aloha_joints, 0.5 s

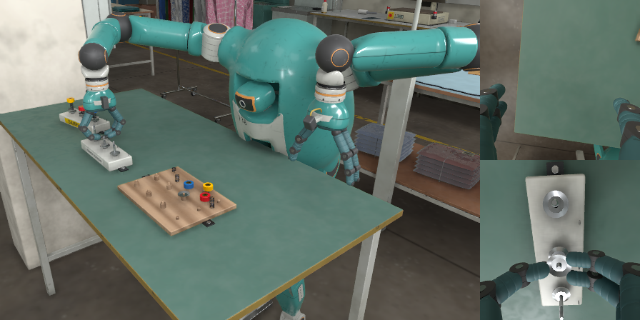R joints 99 77 -77 104 97 -83 -123, 495 -272 58, 0 1 -100, -99 13 0, 17, tips 0 -20 130, 12 14 131, -12 14 131. L joints 86 110 -56 128 -70 87 -48, 352 361 139, 0 0 -100, 0 -100 0, 126, tips 0 75 145, 12 -74 147, -12 -74 147. Torso joints 428. Camera 1068 763 531, -67 -60 -43, -67 74 2
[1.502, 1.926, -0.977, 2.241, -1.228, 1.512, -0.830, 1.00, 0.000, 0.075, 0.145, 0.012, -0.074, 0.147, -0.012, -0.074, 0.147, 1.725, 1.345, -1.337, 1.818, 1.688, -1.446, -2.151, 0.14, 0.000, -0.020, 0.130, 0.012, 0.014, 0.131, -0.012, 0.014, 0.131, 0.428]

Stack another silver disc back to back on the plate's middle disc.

[1.502, 1.926, -0.977, 2.241, -1.228, 1.512, -0.830, 1.00, 0.000, 0.075, 0.145, 0.012, -0.074, 0.147, -0.012, -0.074, 0.147, 1.694, 1.334, -1.345, 1.819, 1.660, -1.415, -2.147, 0.15, 0.000, -0.022, 0.130, 0.012, 0.016, 0.131, -0.012, 0.016, 0.131, 0.428]
